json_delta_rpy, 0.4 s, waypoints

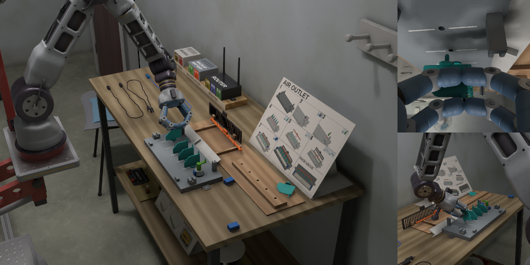R 753 -193 75, -8 -72 -69, 100 -9 -3, 0, tips 19 -8 130, 18 5 130, -18 7 131, -18 -7 131. Base. Camera 175 -1574 980, 37 77 -52, 90 -44 -1

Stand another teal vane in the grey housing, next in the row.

{"arm": {"position": {"x": 1.2, "y": -1.3, "z": -1.6}, "rotation": {"roll": -2.1, "pitch": 0.2, "yaw": 0.5}, "thumb": {"thumb_x": 0.0, "thumb_y": 1.8, "thumb_z": -0.3}, "index": {"index_x": 0.0, "index_y": -2.8, "index_z": -1.2}, "middle": {"middle_x": 0.0, "middle_y": -2.9, "middle_z": -1.5}, "ring": {"ring_x": 0.0, "ring_y": 2.9, "ring_z": -1.5}}, "base": {"forward": 0.0, "left": -0.1, "turn_left": 0.0}}
